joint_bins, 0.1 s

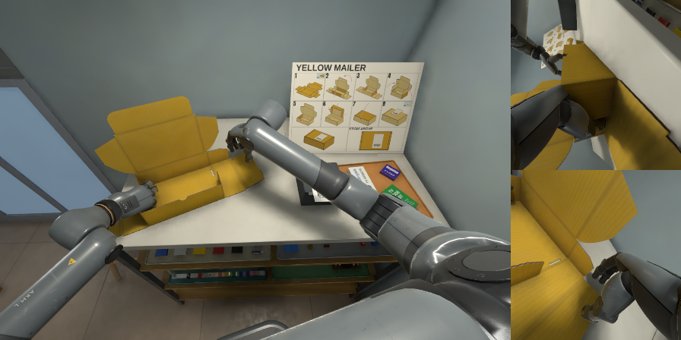R joints 31 31 -32 95 34 -67 16, 641 -131 53, 0 1 -100, 91 42 1, 56, tips 17 11 123, 27 83 124, 6 83 124, -16 83 121. L joints 7 53 -37 113 30 -22 -47, 581 188 23, 78 10 -62, -15 99 -2, 0, tips 15 -40 123, 24 -53 125, 6 -53 124, -13 -55 120. Torso joints 692. Base. Head -17 50. Camera 119 -25 592, 62 -19 -77, -29 -96 0

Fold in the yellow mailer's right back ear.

132 125 126 122 125 127 131 148 128 128 128 128 128 128 128 128 128 128 128 128 128 128 128 128 128 128 128 0 128 128 128 128 128 128 128 128 128 128 128 128 128 128 128 128 128 128
